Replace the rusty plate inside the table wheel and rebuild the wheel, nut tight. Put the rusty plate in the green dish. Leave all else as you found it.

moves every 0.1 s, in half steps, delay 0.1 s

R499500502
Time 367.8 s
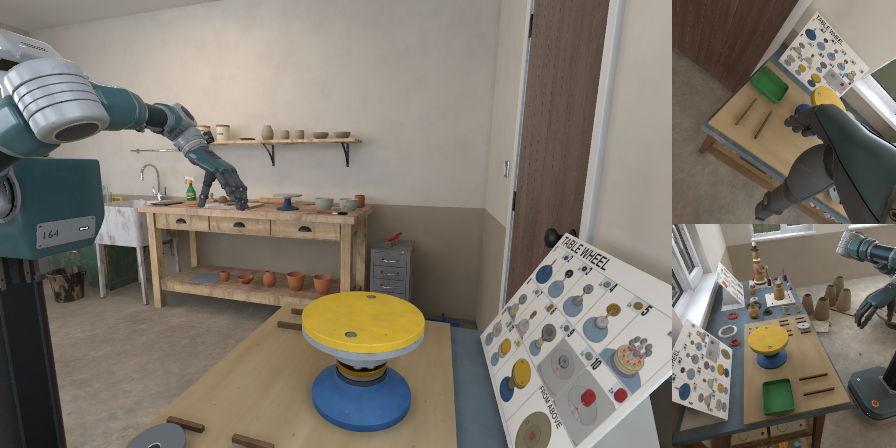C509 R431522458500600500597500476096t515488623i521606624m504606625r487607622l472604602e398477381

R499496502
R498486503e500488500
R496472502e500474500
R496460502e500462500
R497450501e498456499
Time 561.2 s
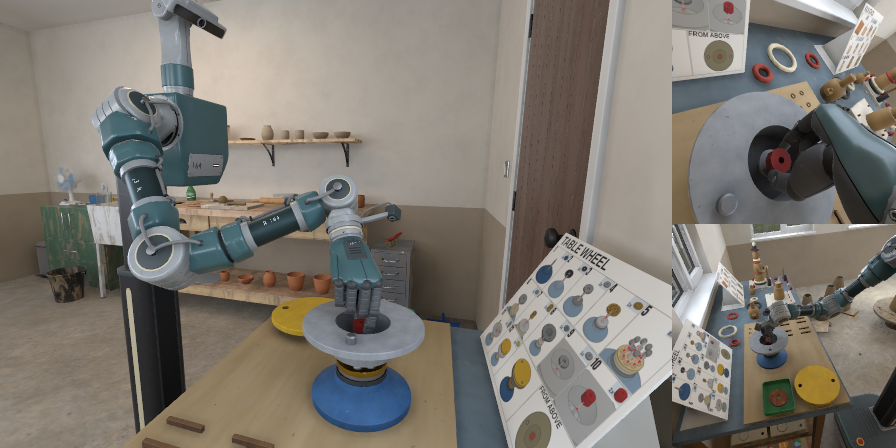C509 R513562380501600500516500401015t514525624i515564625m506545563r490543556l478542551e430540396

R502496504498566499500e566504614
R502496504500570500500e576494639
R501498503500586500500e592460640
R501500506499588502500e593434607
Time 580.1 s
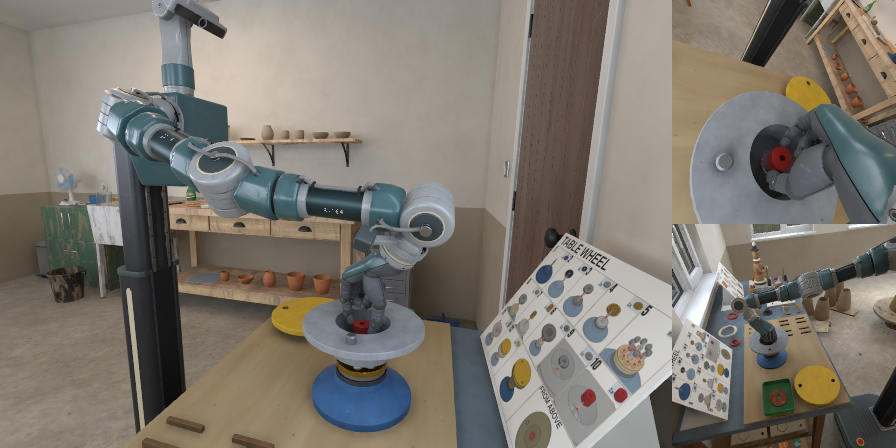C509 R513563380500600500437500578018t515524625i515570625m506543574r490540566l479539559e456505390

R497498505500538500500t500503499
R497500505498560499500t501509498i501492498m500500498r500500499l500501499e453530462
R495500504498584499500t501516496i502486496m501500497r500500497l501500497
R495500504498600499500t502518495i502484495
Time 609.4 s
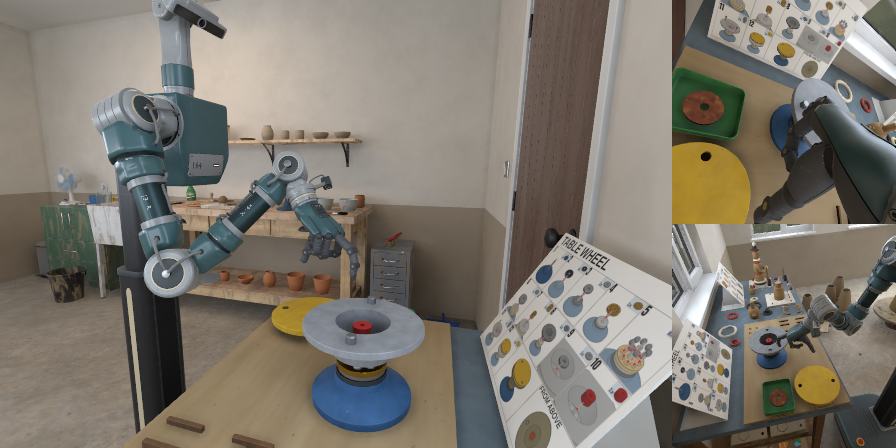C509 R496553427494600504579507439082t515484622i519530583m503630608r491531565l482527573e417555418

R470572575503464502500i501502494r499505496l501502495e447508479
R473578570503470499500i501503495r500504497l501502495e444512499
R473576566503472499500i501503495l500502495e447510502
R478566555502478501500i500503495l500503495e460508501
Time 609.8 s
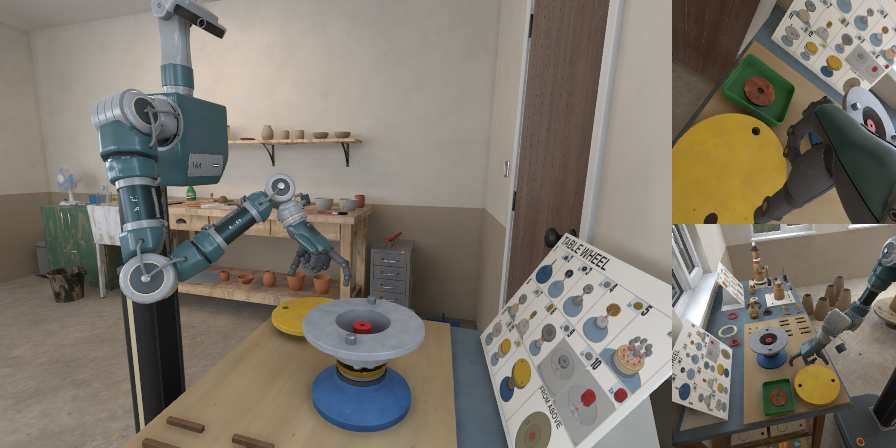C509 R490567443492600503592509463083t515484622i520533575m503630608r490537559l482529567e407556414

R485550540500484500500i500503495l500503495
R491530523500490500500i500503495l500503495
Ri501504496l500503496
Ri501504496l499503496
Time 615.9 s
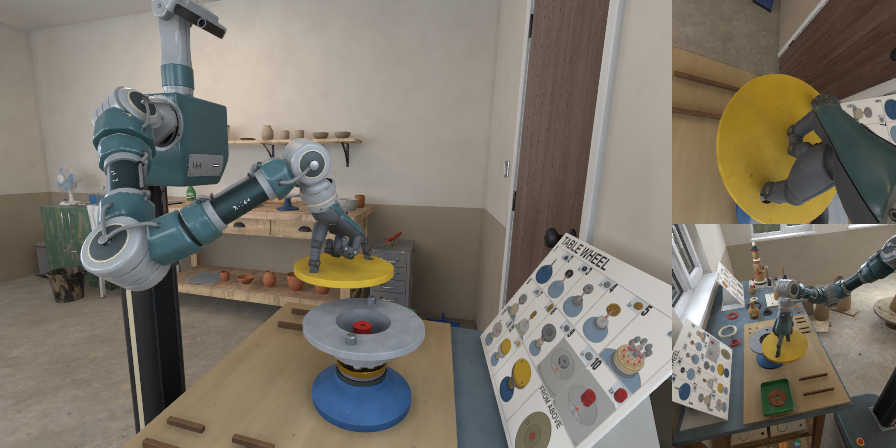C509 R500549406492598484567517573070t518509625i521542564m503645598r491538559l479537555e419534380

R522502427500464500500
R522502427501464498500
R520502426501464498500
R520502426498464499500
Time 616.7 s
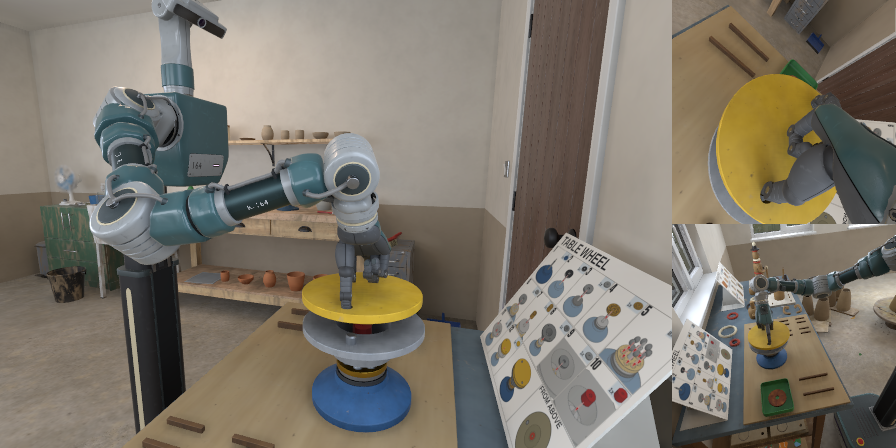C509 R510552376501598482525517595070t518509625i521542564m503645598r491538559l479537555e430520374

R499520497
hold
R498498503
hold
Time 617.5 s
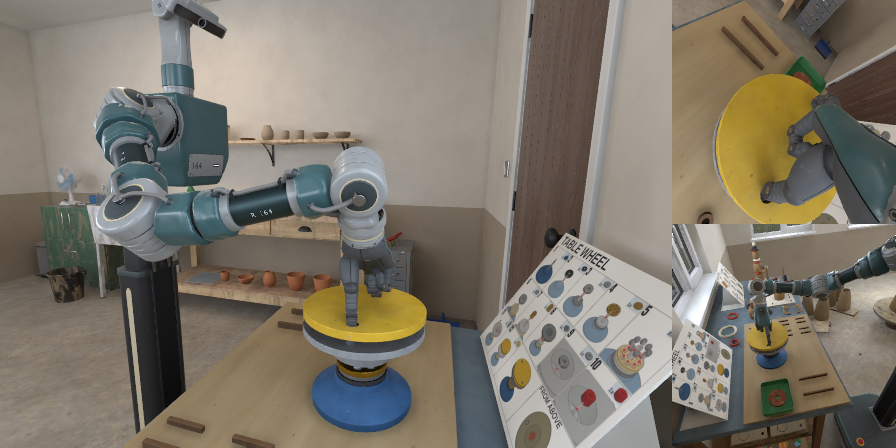C509 R510556373502598482520518596070t518509625i521542564m503645598r491538559l479537555e431520375

R498510503501500498500
R500510504
R498496503
R498494503502500501500
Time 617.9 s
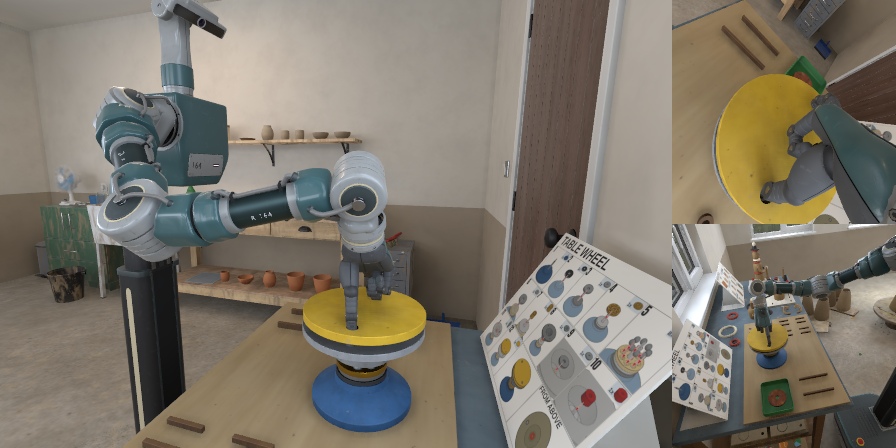C509 R510557373502598482520517596070t518509625i521542564m503645599r491538559l479537555e431520375

R499496502t500518499
hold
hold
hold
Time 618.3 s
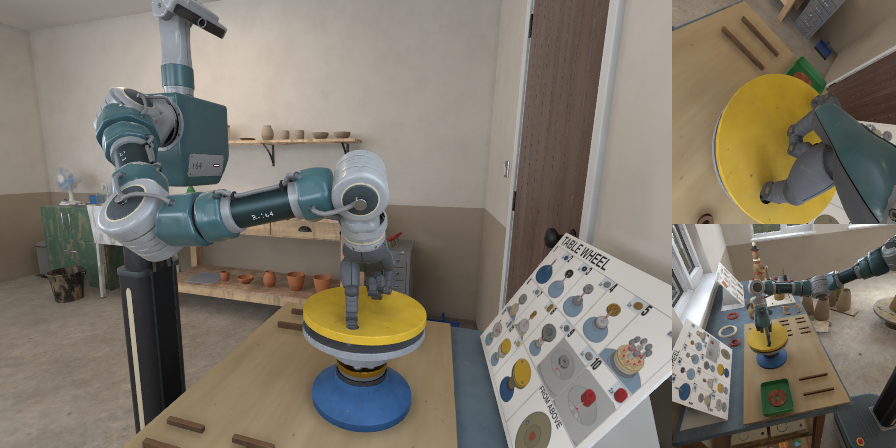C509 R511557373501598482520517597070t519508625i521542564m503645599r491538559l479537555e431520375

Rt498488500m500501500
R501498503t498487500m500501500
Rt498485498m500500499
R498500503t499492498
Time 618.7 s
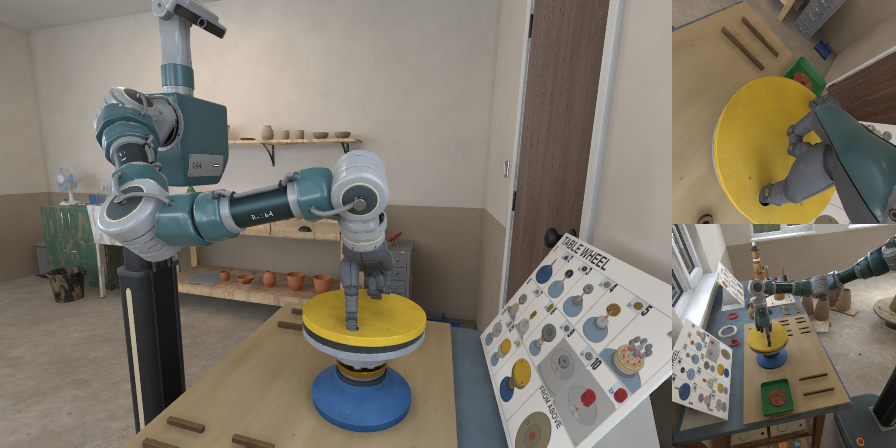C509 R511557373501598482520517597079t517500626i521542564m503645599r491538559l479537555e431520375

Rt500500499
Rt500504500
hold
hold
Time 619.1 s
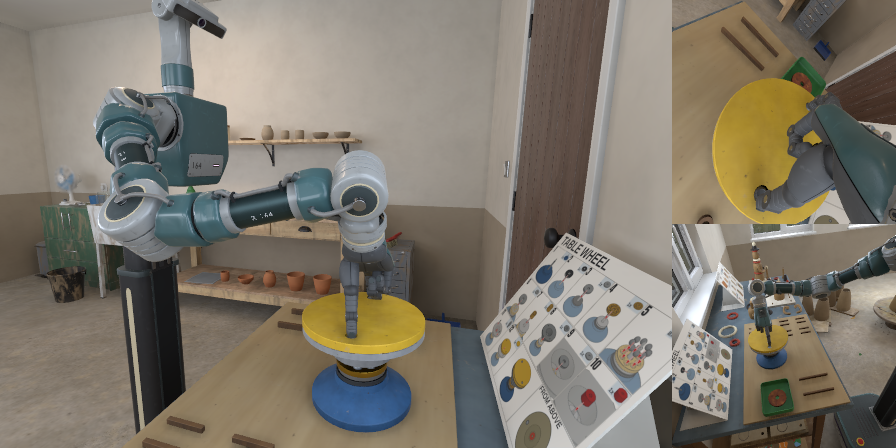C509 R511557373502598483520517597081t517497624i521542564m503645598r491538559l479537555e431520375

Rt500501500
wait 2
R499478502t498492499i500495525m501471522r499502535l502497525
R498454503t499486497i501516554m501466525r497540562l498521550
R496426507t499483493i502570553m501476516r495579552l492570542
R489414514t500484492i501577527m501498499r497575521l489578515e503468480
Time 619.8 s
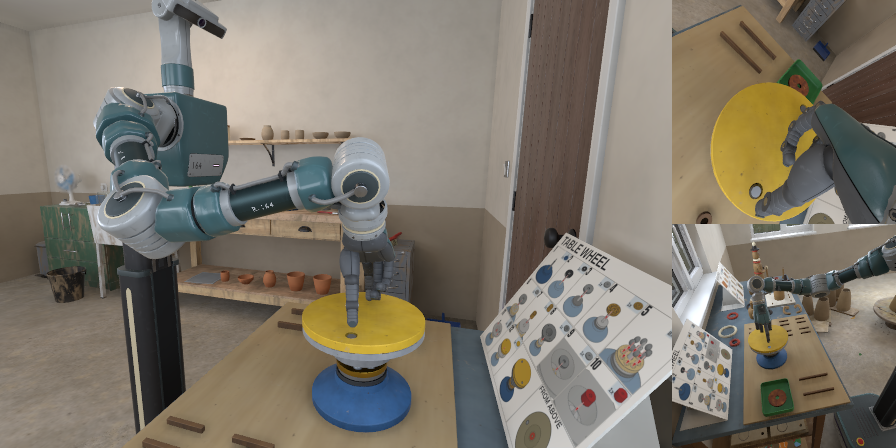C509 R510551373502598483520517597078t515488623i521544606m504618620r488553610l479543595e432519374

R471420536t499483490i499563494m500512490r500551490l492559487e477466465
R446444561t499484488i499532484m500514489r501527485l498527482e452482461
R428466578i500519488m500510492l500515485e442500469
R425476583t500495494r500509493e441500473
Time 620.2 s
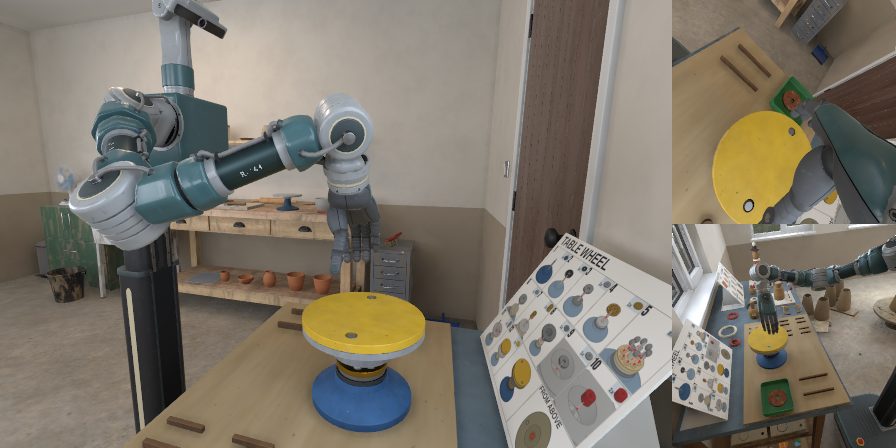C509 R503537381502598482520517597096t515467610i521624611m504627611r487625609l470619591e427513368

R427480584e446496476
R428480585l499503496
R430480583
R433480578
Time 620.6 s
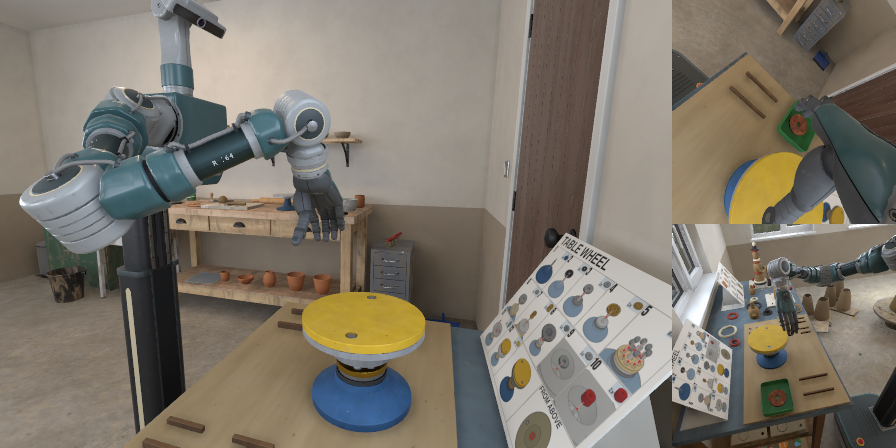C509 R489533398502598482519517597096t515464607i521630607m504630608r487631604l470623586e416513363

R444484564
R460488546
R480494525
hold
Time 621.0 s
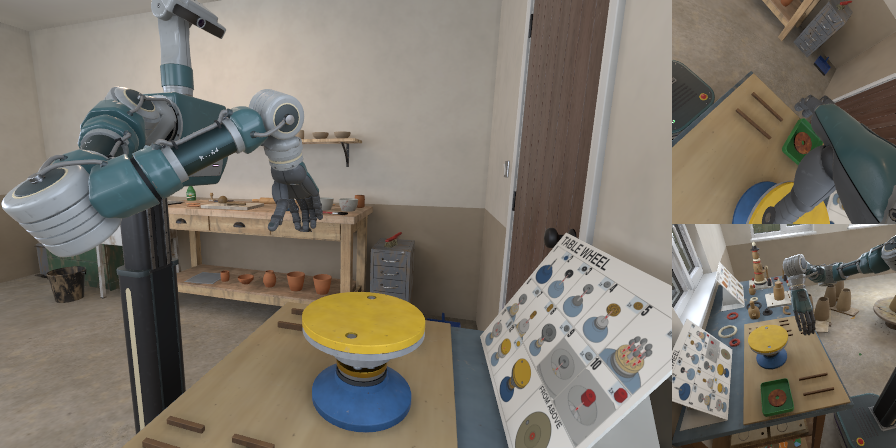C509 R478530409502598482520517597096t515464607i521630607m504630608r487631604l470623586e412514363

hold
hold
R498500503
hold
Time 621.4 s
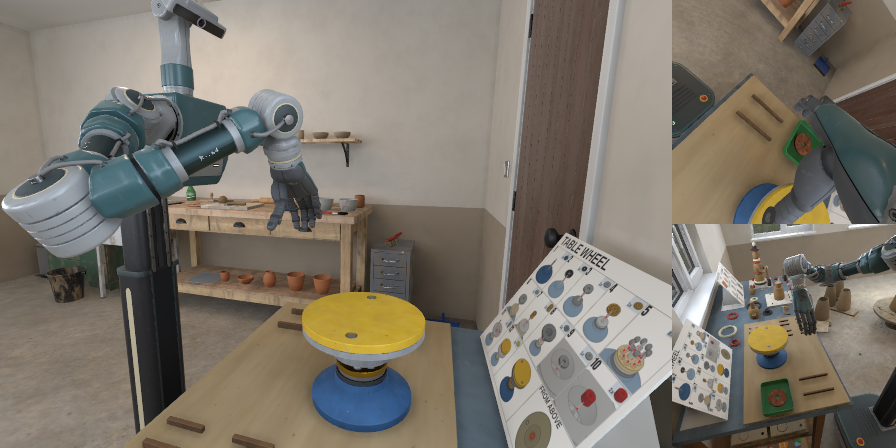C509 R478530409502598483520517597096t515464607i521630607m504630608r487631604l470623586e411514363

hold
hold
hold
hold
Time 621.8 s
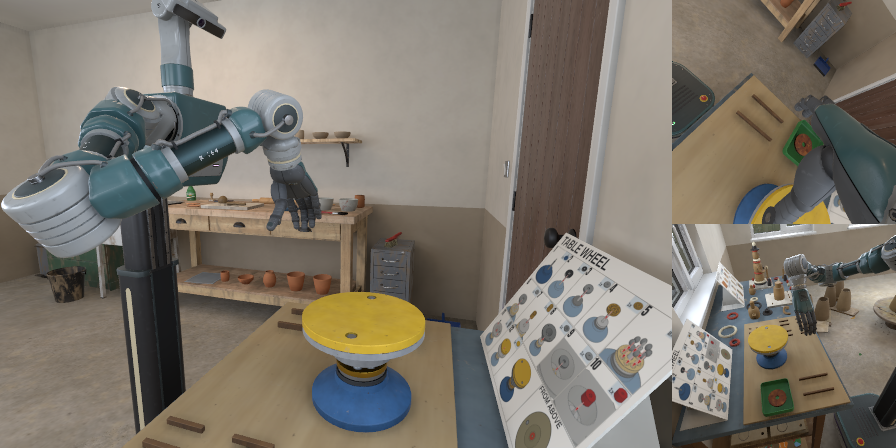C509 R478530409502598483520517597096t515464607i521630607m504630608r487631604l470623586e411515363

hold
hold
hold
hold
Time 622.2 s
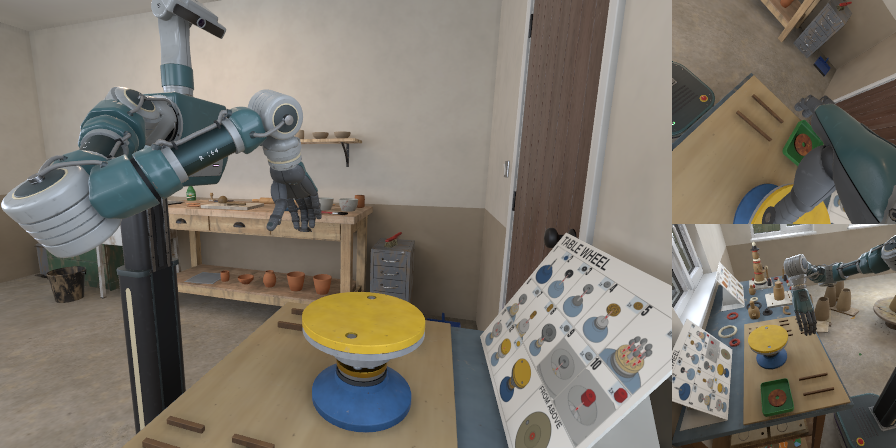C509 R478530409502598483520517597096t515464607i521630607m504630608r487631604l470623586e411515363

done
